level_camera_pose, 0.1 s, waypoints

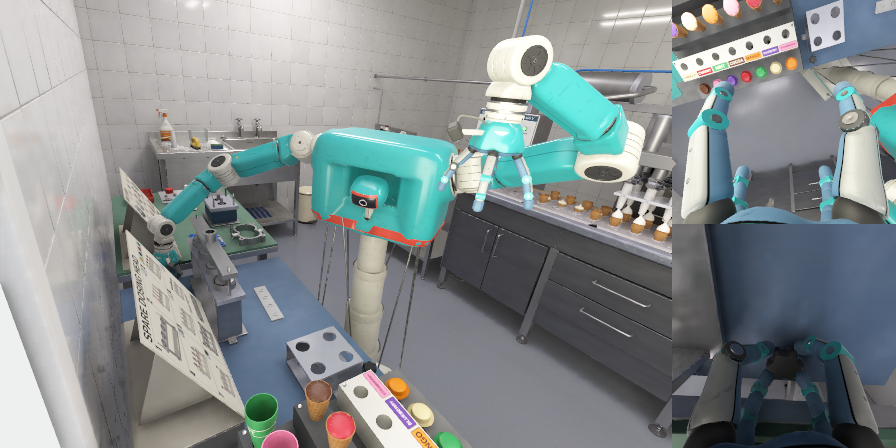R -549 712 1033, 0 100 -1, -99 0 14, 36, tips 0 -23 123, 24 0 123, 0 26 123, -24 0 123. L 277 164 571, 0 100 0, -88 0 47, 126, tips 0 73 123, 73 0 123, 0 -73 123, -73 0 123. Base. Camera 736, 3 39 92, 100 -8 0
R363678508500600499401500514036t500500500i500500500m500500500r500500500 L569541393500600500412500547126t500500500i500500500m500500500r500500500 B500500500

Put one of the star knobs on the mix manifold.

R363678508500600499401500513028t500505500i495500500m500496500r505500500
